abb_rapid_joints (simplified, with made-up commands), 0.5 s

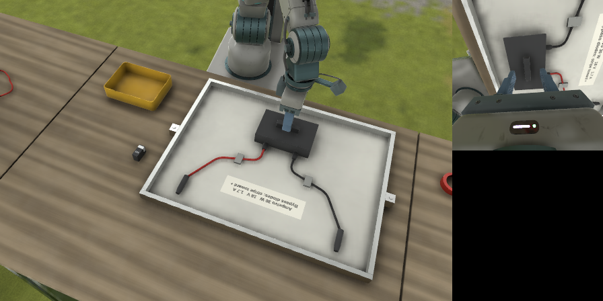R joints -11 8 19 110 -3 62 -55, 422 198 81, -1 0 -100, 100 -7 -1, 52. Torso joints 370. Camera 1059 218 782, -56 -16 -81, -30 95 2
MoveAbsJ [-11.0,7.8,19.3,110.5,-2.6,62.4,-54.6], v10, fine, tool0;
g_MoveTo 52.3;
Set_torso [369.6];

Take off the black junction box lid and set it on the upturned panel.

MoveAbsJ [-11.3,9.7,19.2,113.6,-3.5,57.6,-53.8], v80, fine, tool0;
